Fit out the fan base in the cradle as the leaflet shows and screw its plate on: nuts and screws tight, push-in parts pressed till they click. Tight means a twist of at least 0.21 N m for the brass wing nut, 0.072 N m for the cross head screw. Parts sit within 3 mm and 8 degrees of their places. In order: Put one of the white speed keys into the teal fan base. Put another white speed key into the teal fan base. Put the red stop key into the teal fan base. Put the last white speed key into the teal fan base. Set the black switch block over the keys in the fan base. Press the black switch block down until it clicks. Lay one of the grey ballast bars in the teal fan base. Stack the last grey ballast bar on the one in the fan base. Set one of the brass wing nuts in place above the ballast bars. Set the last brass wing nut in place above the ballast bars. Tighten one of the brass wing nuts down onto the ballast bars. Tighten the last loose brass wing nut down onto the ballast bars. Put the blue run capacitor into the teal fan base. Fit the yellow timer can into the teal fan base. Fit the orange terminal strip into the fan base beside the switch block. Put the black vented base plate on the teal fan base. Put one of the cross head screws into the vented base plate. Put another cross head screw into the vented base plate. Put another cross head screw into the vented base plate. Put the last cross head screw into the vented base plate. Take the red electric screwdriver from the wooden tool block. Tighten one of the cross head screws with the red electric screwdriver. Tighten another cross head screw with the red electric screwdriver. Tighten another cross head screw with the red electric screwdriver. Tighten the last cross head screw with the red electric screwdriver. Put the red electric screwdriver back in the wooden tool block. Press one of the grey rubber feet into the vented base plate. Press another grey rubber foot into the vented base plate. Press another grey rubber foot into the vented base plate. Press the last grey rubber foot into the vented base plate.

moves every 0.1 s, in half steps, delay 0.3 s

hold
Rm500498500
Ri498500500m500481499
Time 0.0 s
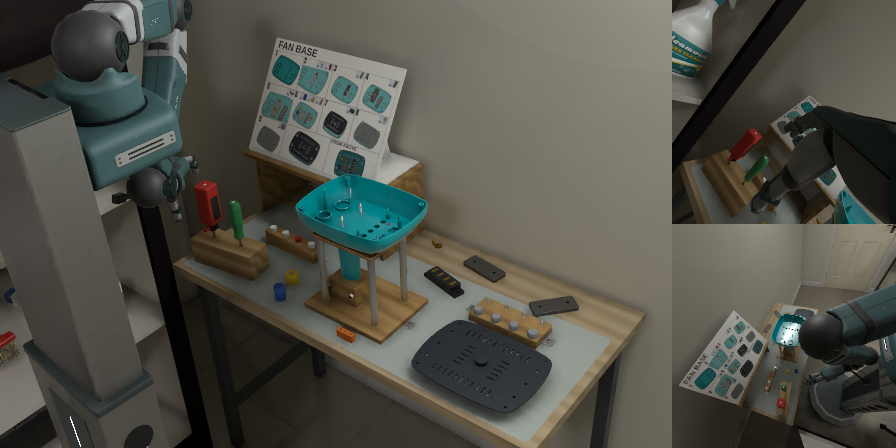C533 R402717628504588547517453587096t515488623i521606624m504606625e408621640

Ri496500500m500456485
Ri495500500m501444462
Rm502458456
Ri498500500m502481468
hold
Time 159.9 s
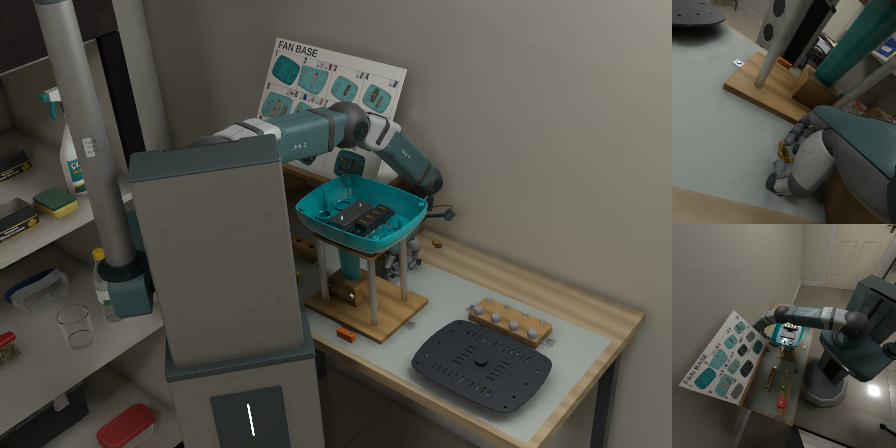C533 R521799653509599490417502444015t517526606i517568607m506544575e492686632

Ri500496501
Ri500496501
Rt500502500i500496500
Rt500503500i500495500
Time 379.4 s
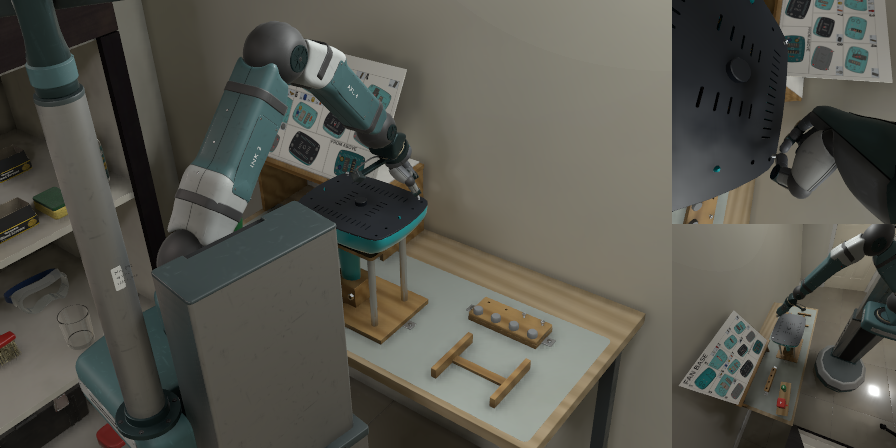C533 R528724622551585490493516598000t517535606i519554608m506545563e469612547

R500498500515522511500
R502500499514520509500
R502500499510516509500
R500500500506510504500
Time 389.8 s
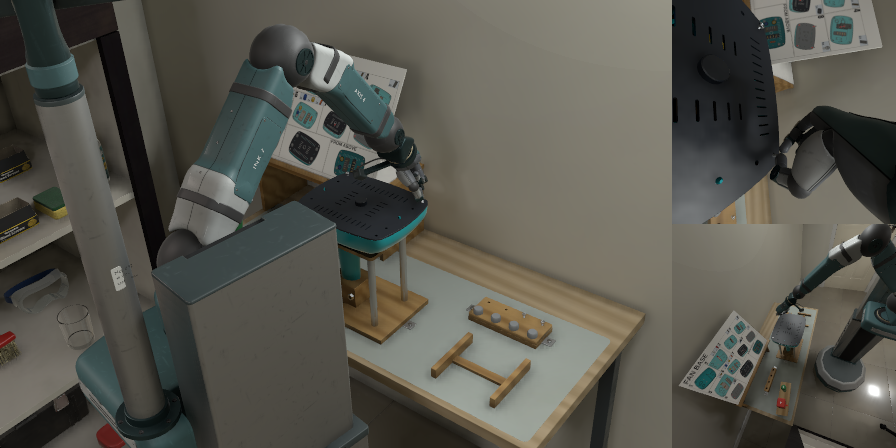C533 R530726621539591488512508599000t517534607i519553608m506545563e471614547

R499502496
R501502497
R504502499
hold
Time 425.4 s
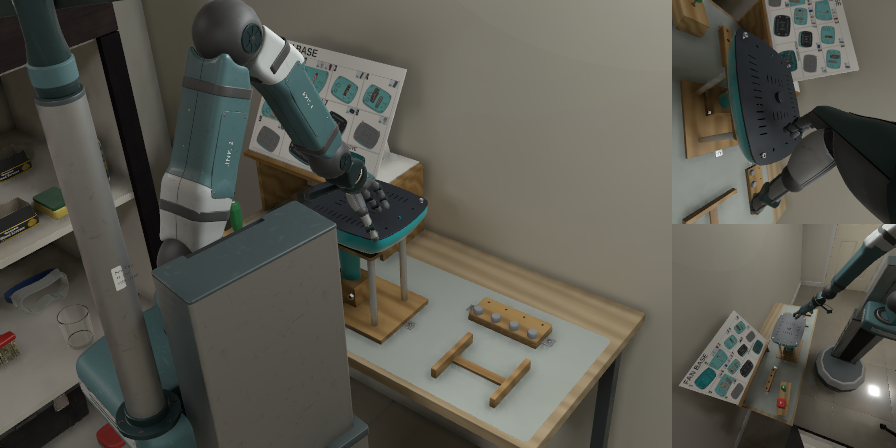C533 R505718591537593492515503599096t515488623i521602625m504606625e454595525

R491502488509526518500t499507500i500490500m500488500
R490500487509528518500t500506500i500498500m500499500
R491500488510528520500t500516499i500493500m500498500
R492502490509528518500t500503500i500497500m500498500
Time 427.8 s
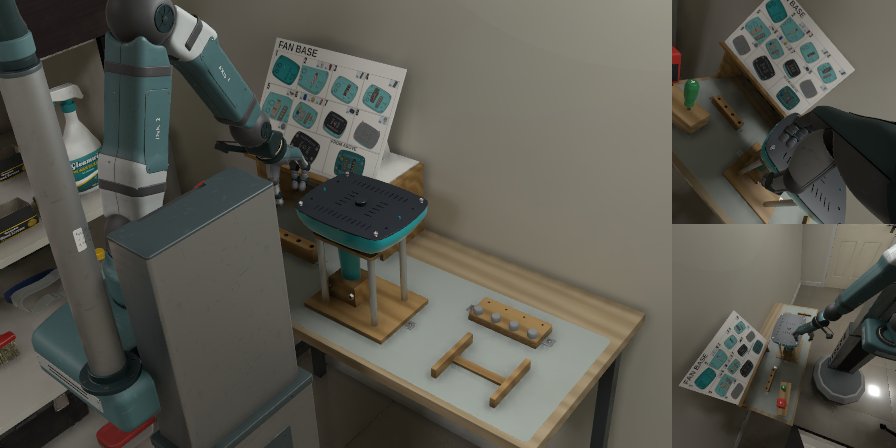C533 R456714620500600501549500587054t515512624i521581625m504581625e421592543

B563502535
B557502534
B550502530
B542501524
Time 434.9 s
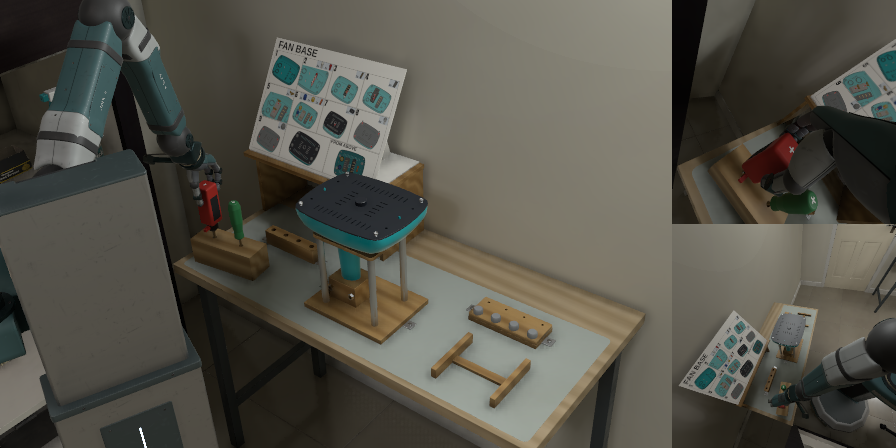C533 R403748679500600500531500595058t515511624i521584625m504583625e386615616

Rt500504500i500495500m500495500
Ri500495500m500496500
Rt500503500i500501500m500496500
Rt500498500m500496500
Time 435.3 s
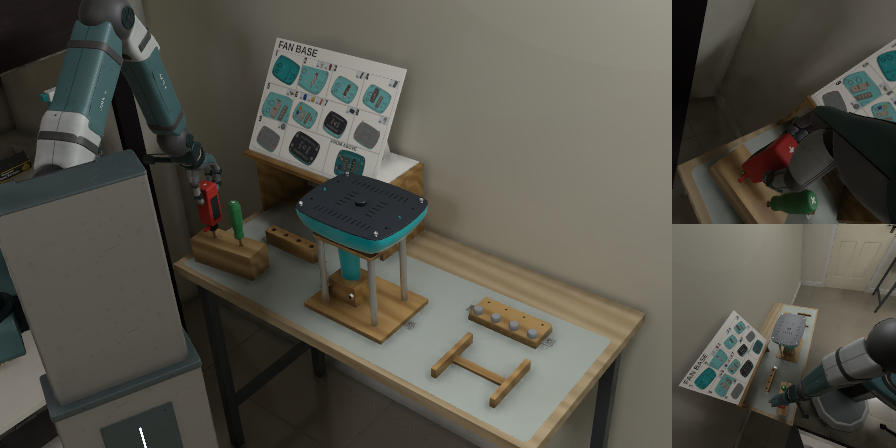C533 R403748679500600500531500595046t515516624i521578625m504577625e386615616

Rm500496500
Rt500504500i500496500m500499500
Rt501517497i500489498m500496498
Rt502528493i499482496m500493497
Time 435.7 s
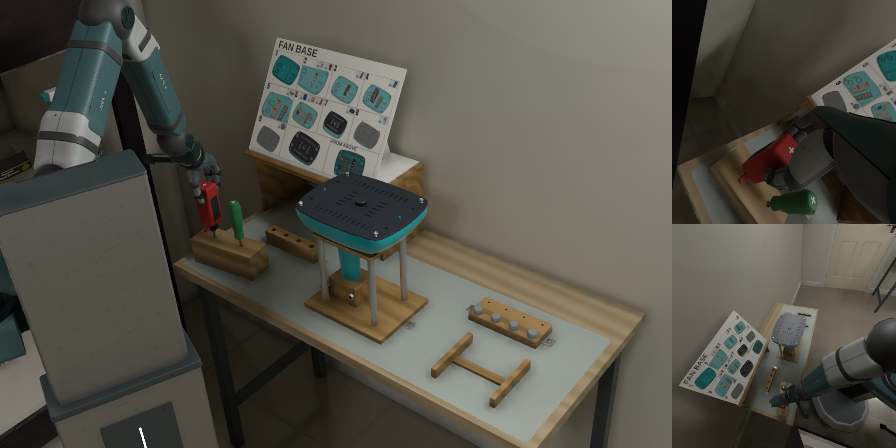C533 R403748679500600500531500595042t515518624i521577625m504572625e386615616

Rt502529492i499481496m500491497
Rt503529492i499481495m500489497
hold
Ri500481495
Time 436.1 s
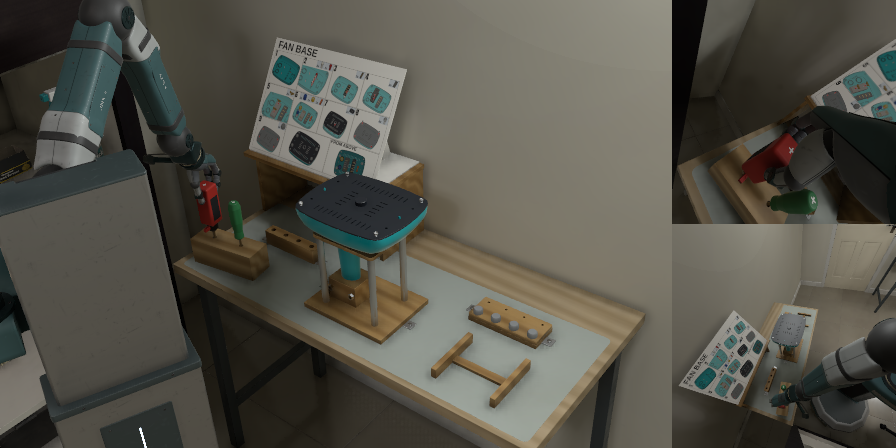C533 R403748678500600500531500595038t515520624i521574625m504571625e386615616

hold
R501492502
R501478502
R500460500
R499444498
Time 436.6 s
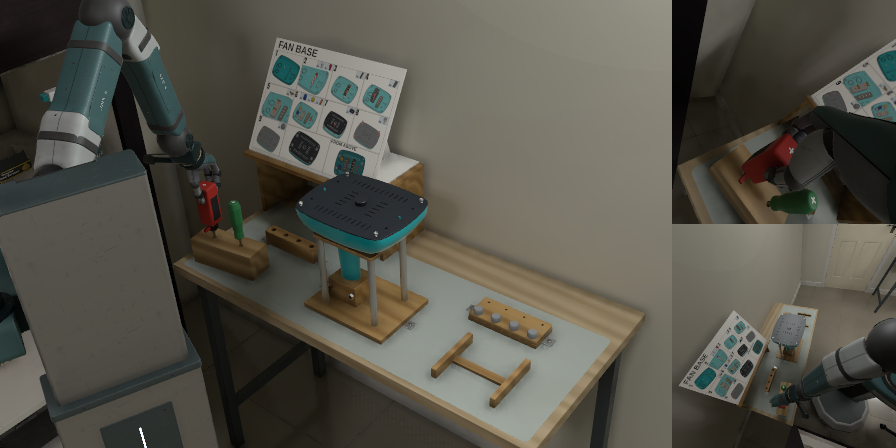C533 R403748678500600500531500595037t515520624i521573625m504570625e386615616

R500434500
R500432500
R500442500
R500458500
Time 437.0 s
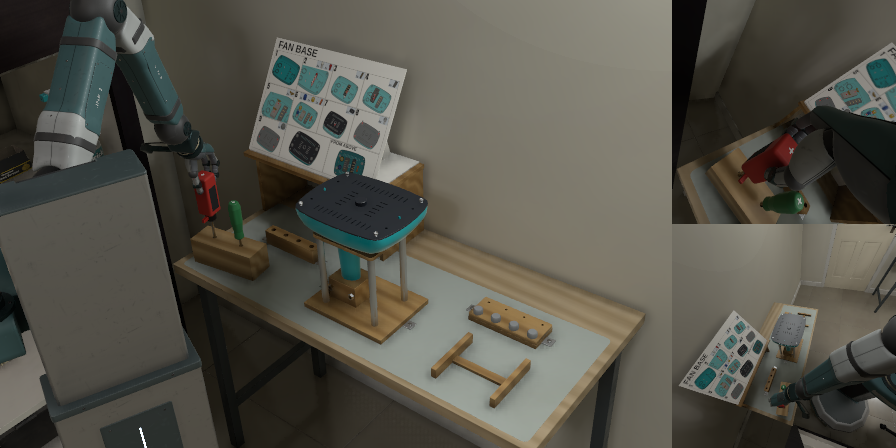C533 R403739679500600500531500595037t515520624i521573625m504570625e385610611

R503464492500502500500
R508458477500504500500
R516444459500508500500
R525430447498510501500
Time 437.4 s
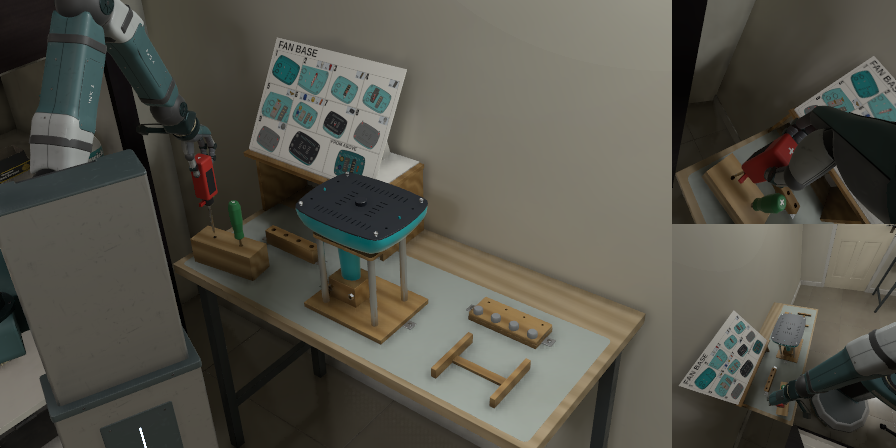C533 R403728678500600500531500595037t515520624i521573625m504570625e382604603

R536422439498514501500
R546422437498516501500
R554424436498518501500
R561428437498520501500
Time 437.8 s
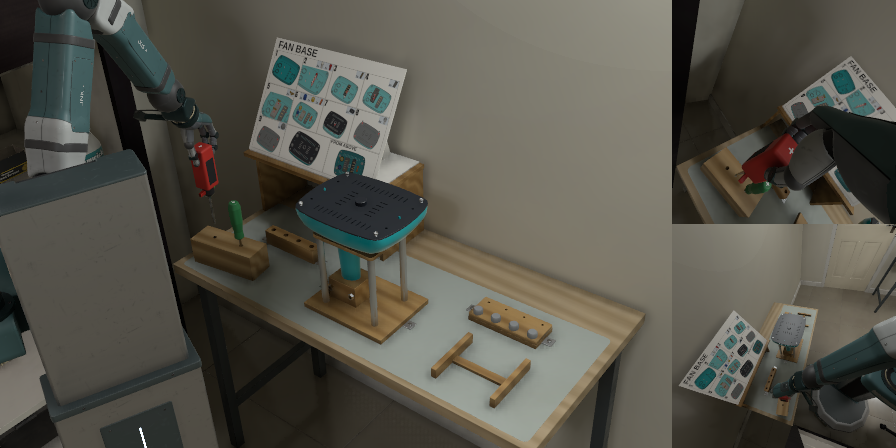C533 R407716670500600500537500593037t515520624i521573625m504570625e380597591

R568432439497522499500
R575434439497522499500
R577436440499524498500
R581438443499524498500
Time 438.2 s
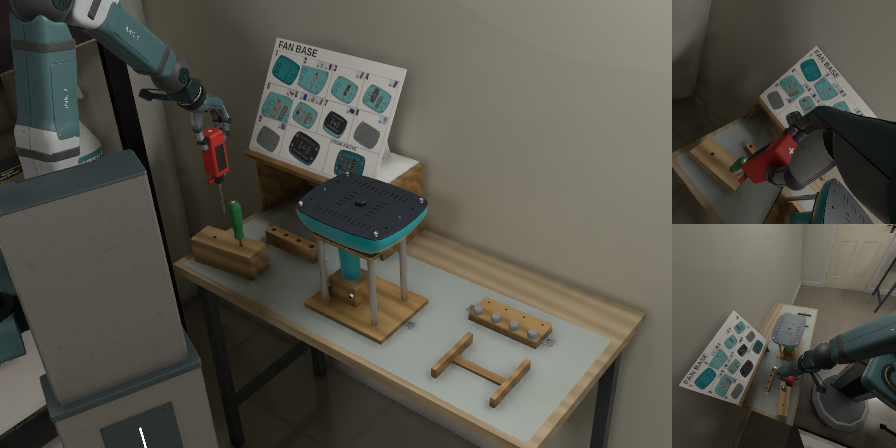C533 R418701656499600499550501587037t515520624i521573625m504570625e375590573

R582440442499524498500
R587440442499524498500
R587440442499524498500
R587442442499524498500
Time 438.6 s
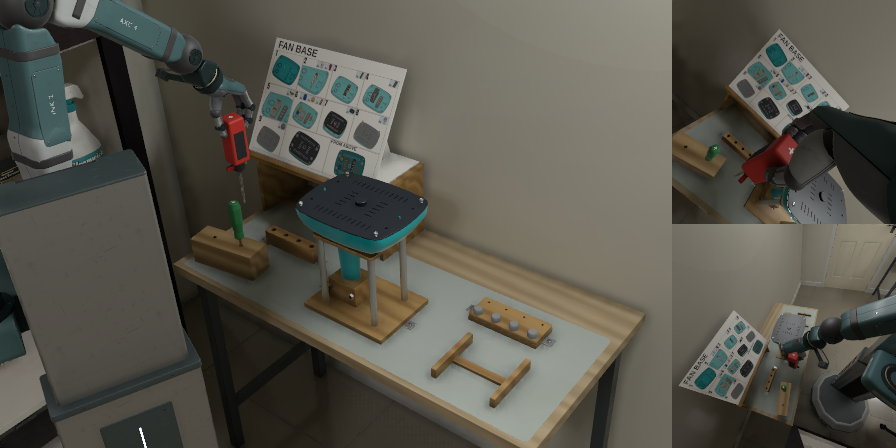C533 R433688645499600500564501577037t515520624i521573625m504570625e371589563

R589448442498524501500
R593458442498524501500
R582482451499520498500
R557516465499512498500
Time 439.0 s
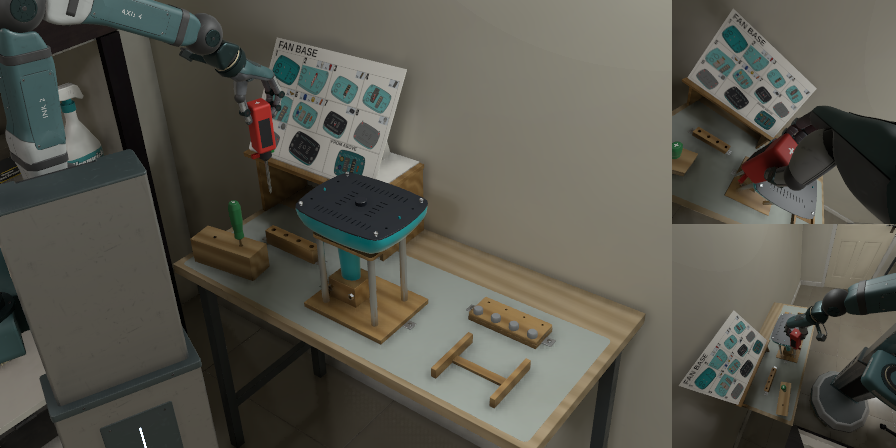C533 R450676634500600500576501565037t515520624i521573625m504570625e369589559

R532528479497506499500
R515516490
R505504496500502500500
hold
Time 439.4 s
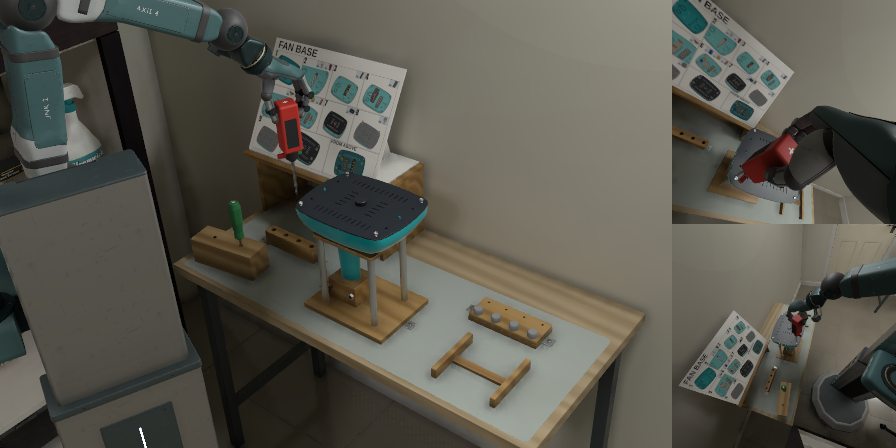C533 R463675625499600499583501555037t515520624i521573625m504570625e373589562

R501498497
hold
hold
hold
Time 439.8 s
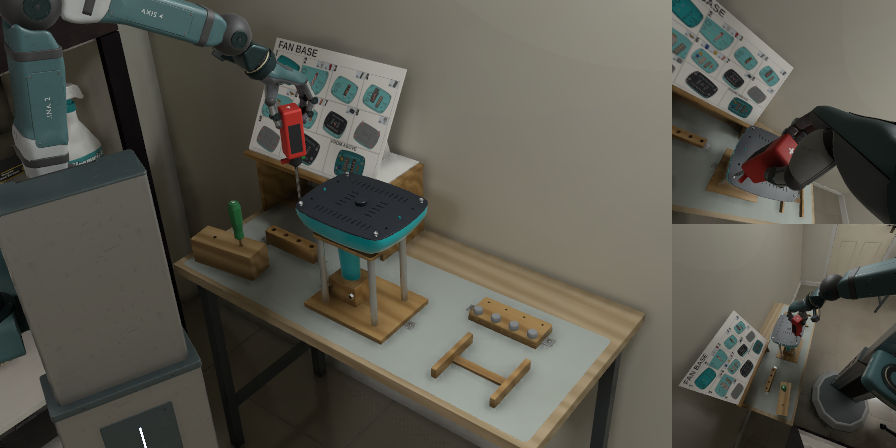C533 R465676625499600499584501554037t515520624i521573625m504570625e374589563

hold
R503498501498498501500
R503500501
R500504500
R499504498
R499504498
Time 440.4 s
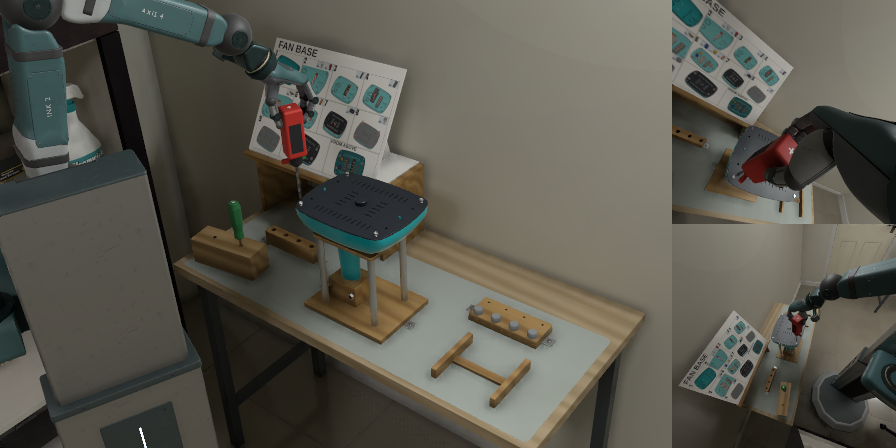C533 R465676625499600498584502555037t515520624i521573625m504570625e375589563

R500504500
R500504500
R500504500
hold
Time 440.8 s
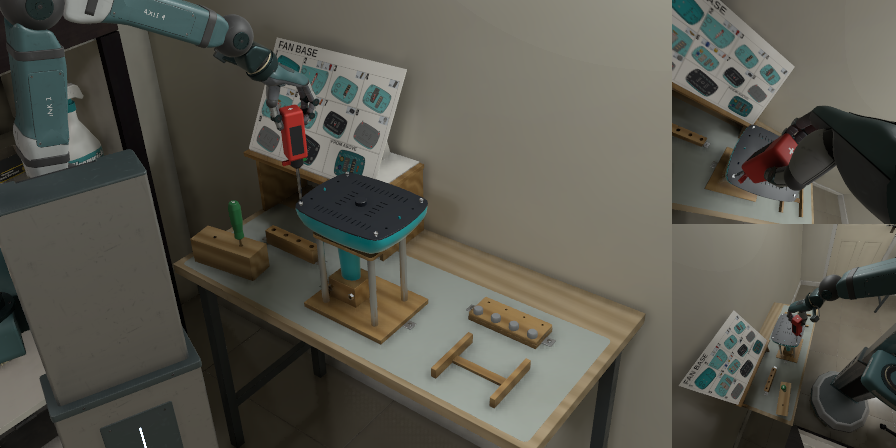C533 R465677625499600498584502555037t515520624i521573625m504570625e375589563

hold
hold
hold
hold
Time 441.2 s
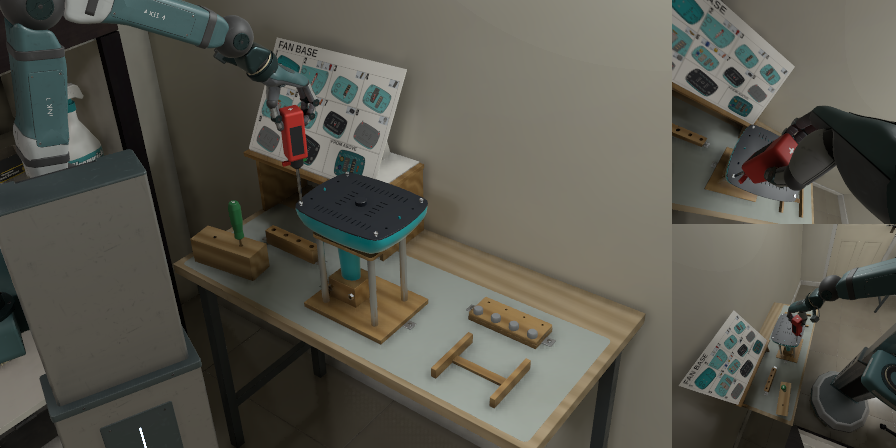C533 R465678625499600498584502555037t515520624i521573625m504570625e375589563

R500498500
R498492501
R500488500
R499488498
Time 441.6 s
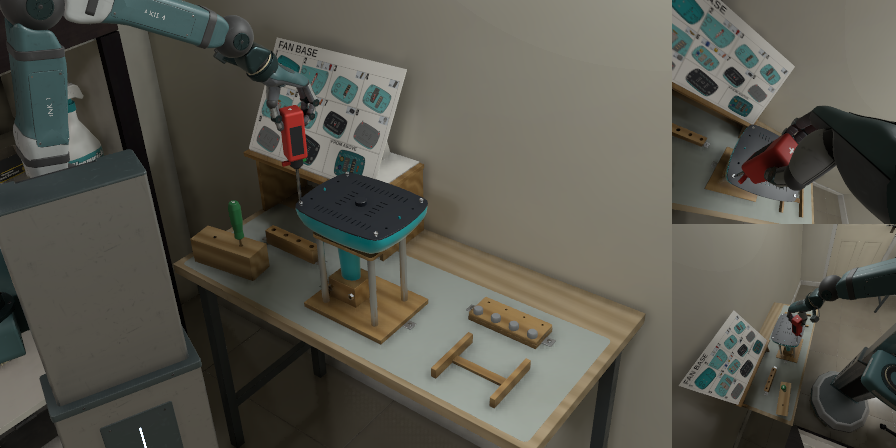C533 R465678625499600498584502555037t515520624i521573625m504570625e376589563

hold
R500496500
Rt503530491i499482496
hold
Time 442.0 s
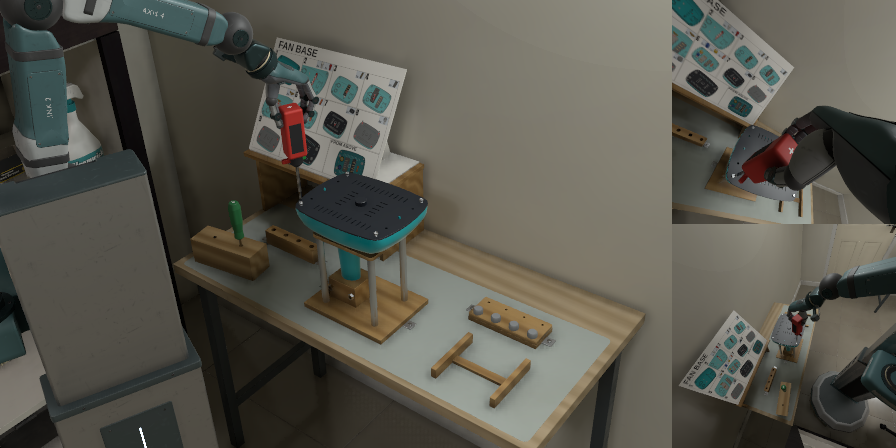C533 R465676624499600498584502555037t515520624i521573625m504570625e375589563

hold
hold
hold
hold
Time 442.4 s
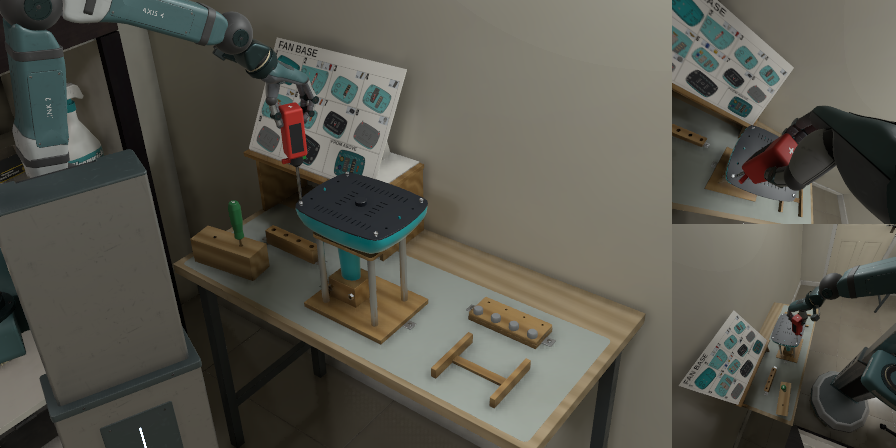C533 R465676625499600498584502555037t515520624i521574625m504570625e375589563

R497500499
R497504499
R499504498
R500504500
R500504500
R500506500
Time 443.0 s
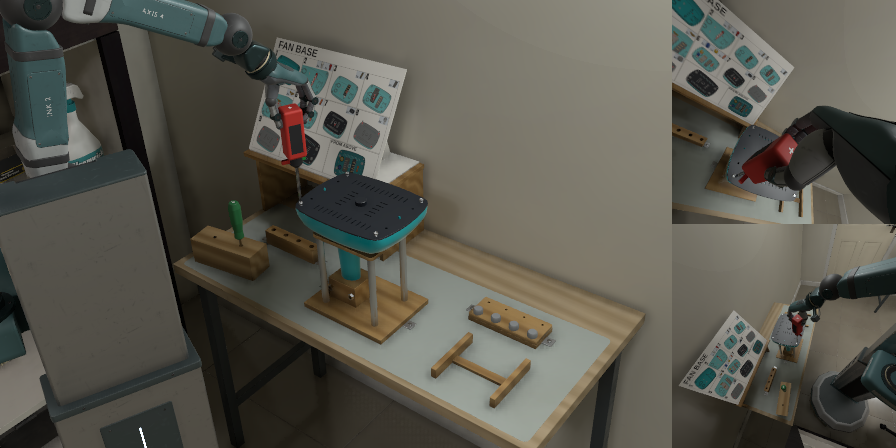C533 R465677624499600498584502555037t515520624i521574625m504570625e375589563

R500504500
hold
R500504500
hold
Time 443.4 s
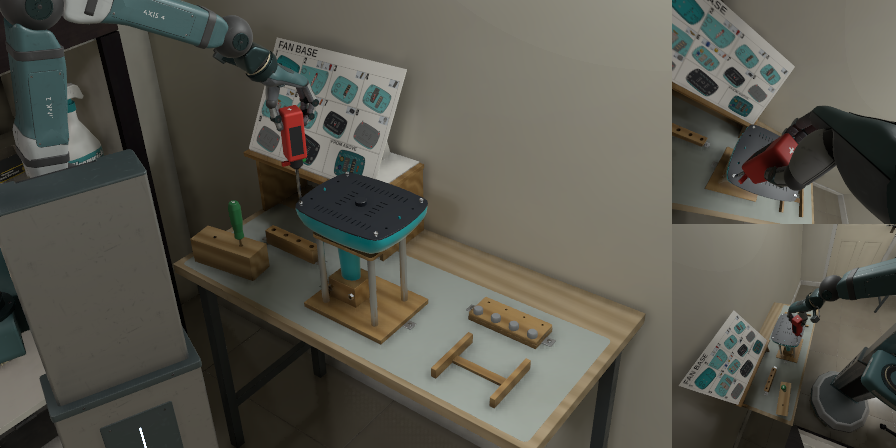C533 R465678625499600498584502555037t515520624i521574625m504571625e375589563

hold
hold
hold
hold
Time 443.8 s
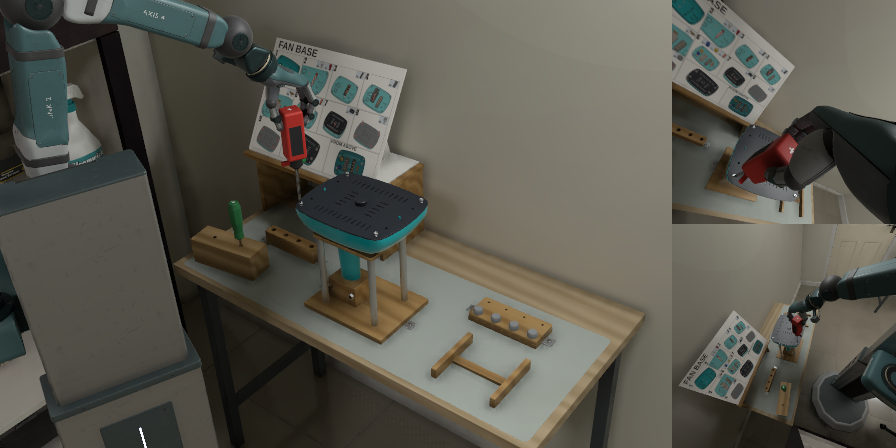C533 R465678625499600498584502555037t515520624i521574625m504571625e375589563

R500498500
R500492500
R500490500
R500490500
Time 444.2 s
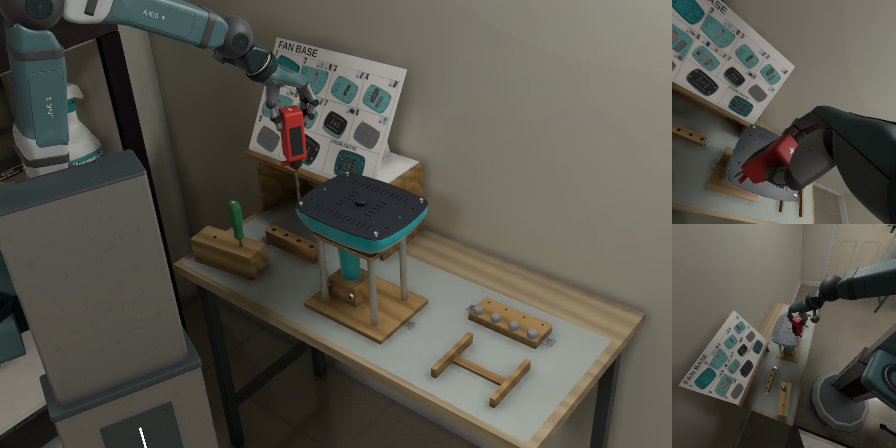C533 R465677625499600498583502555037t515520624i521574625m504571625e375589563

hold
R500496500
hold
hold
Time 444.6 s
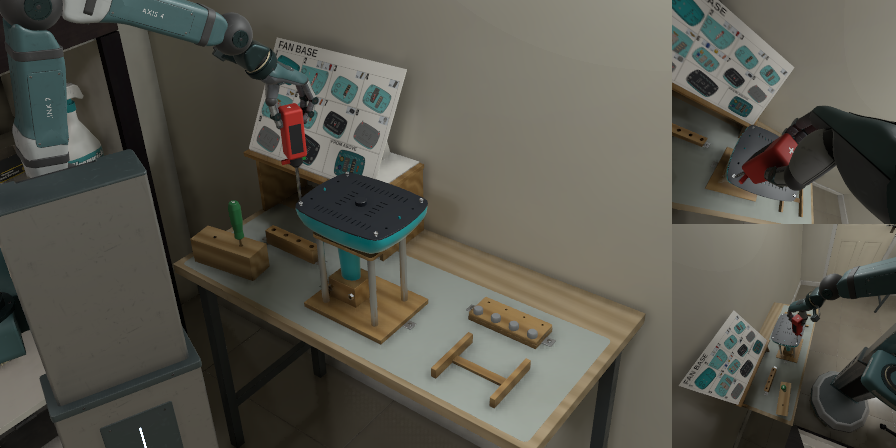C533 R465676625499600498583502555037t515520624i521574625m504571625e375589563

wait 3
R502498499502500499500
R504498500502502499500
R504500500
R502504499
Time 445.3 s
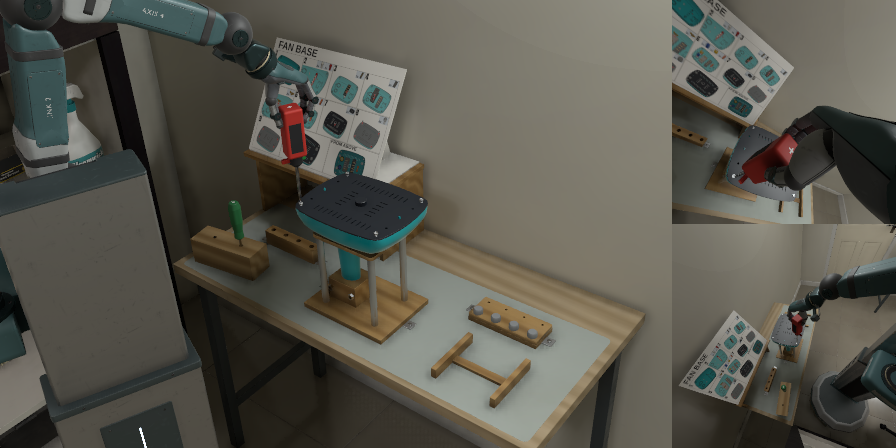C533 R465676625499600498583502555037t515520624i521574625m504571625e375589563

R500506500
R500504500
R500504500
R500504500
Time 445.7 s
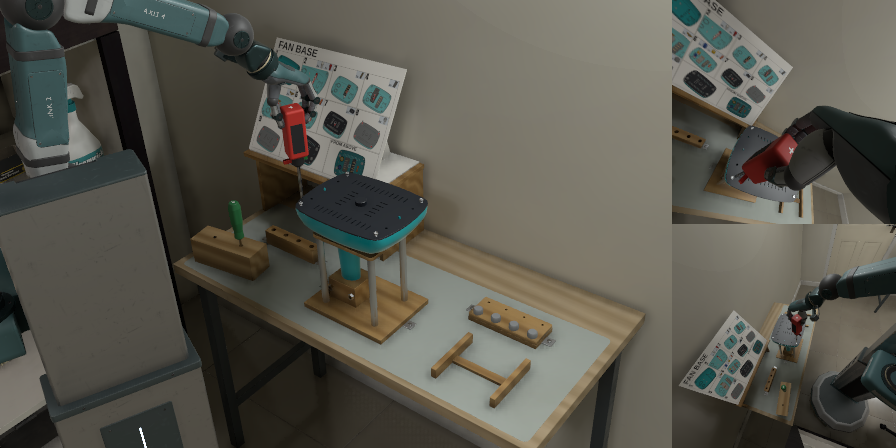C533 R466677625499600499584502554037t515520624i521574625m504571625e375589563

hold
hold
R500498500
R500492500
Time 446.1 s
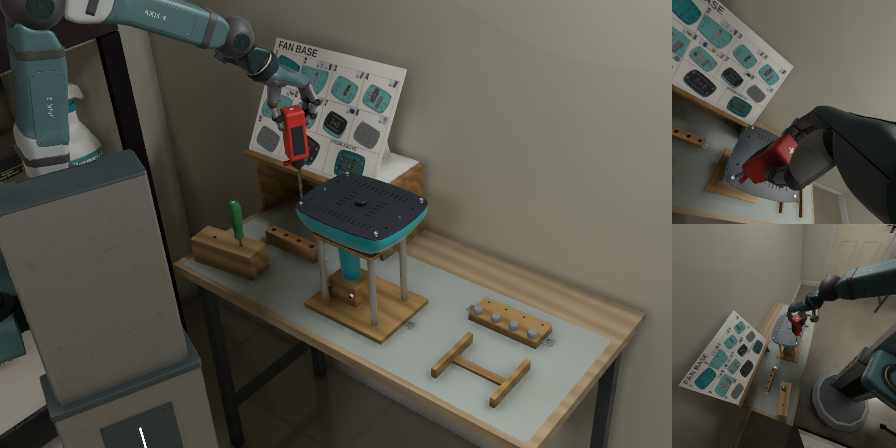C533 R466678625499600499584501554037t515520624i521574625m504571625e376589563

R500488500
R500488500
hold
hold
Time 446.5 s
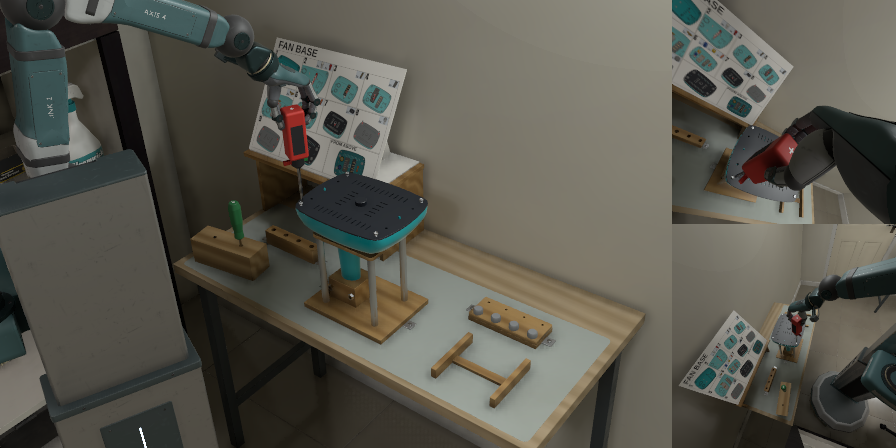C533 R466677625499600499584502554037t515520624i521574625m504571625e375589563

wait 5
R498498501502500499500
R496500501
R498502501
R500504500
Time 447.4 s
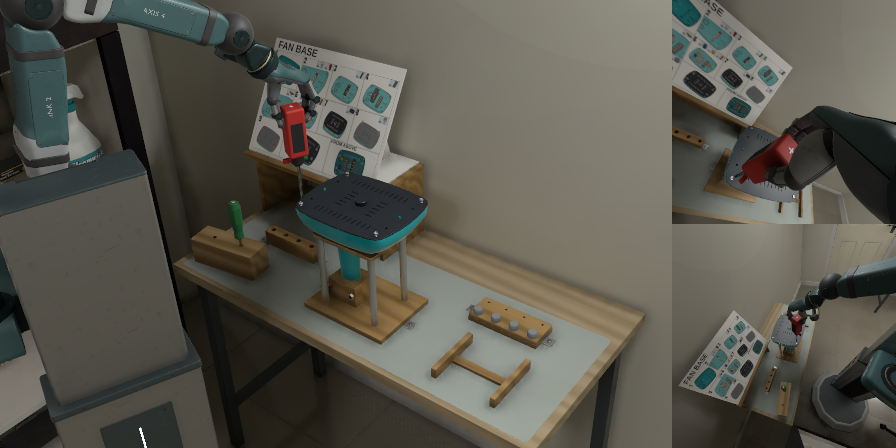C533 R466676625499600499584501554037t515520624i521574625m504571625e375589563

R500504500
R500504500
R500504500
R500504500
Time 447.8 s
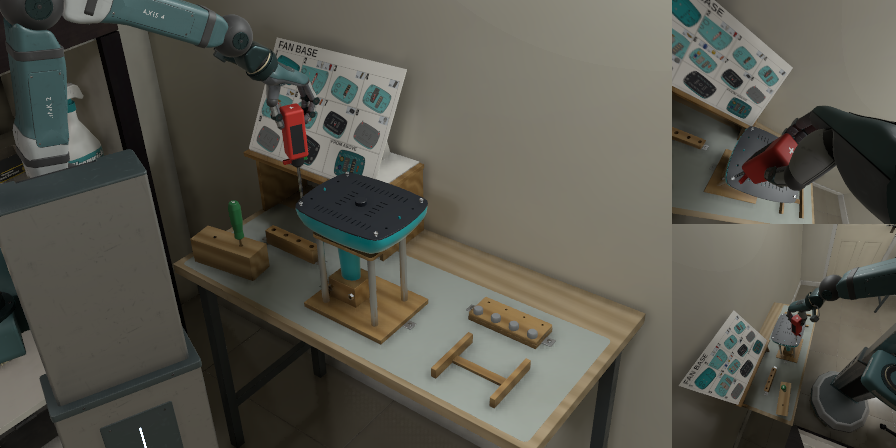C533 R465677625499600499584501554037t515520624i521574625m504571625e375589563

hold
hold
R500498500500500500500
R500492500
R500490500
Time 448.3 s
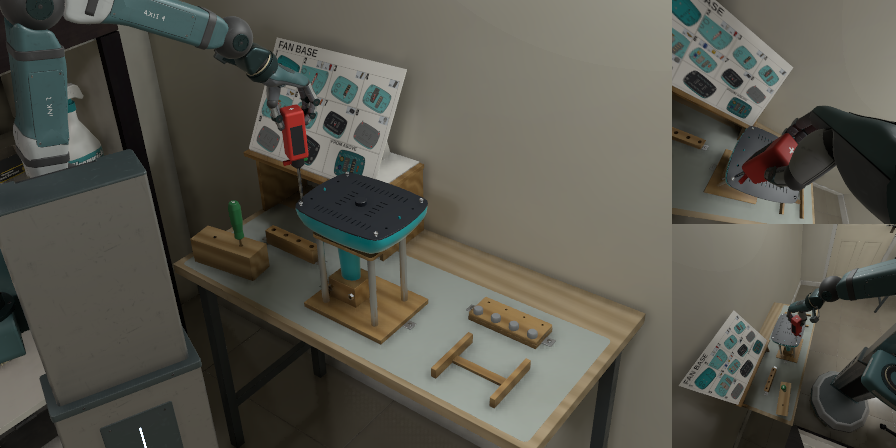C533 R465678625500600500584501554037t515521624i521574625m504571625e375589563

R500490500
R500492500
hold
hold
